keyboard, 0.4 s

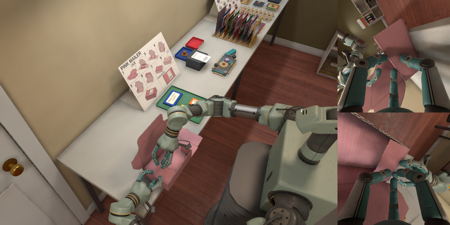R -35 990 569, -29 85 -44, -46 -53 -71, 14, tips 0 -15 146, 13 8 147, -13 7 146. L -65 1038 524, 50 36 79, -20 93 -30, 35, tips 0 25 147, 22 -13 146, -23 -12 147. Base. Camera 1105, 0 75 66, 100 0 0

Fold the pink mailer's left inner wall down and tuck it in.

R> a1 f40 s1 L> x16
